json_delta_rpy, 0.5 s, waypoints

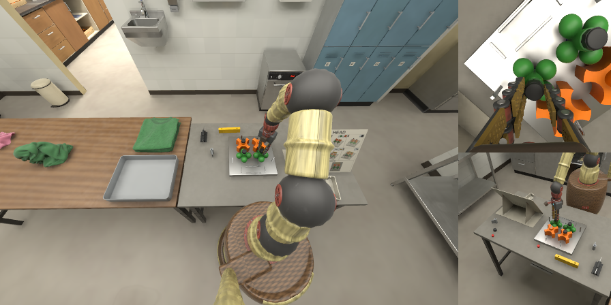R 478 -244 926, 0 1 -100, 86 50 0, 29. Base. Camera 41 163 1739, 51 -20 -84, -37 -93 0

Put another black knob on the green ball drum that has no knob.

{"arm": {"position": {"x": -1.1, "y": -0.2, "z": -2.7}, "rotation": {"roll": 0.0, "pitch": 0.1, "yaw": -47.5}, "grip": 0.16}}
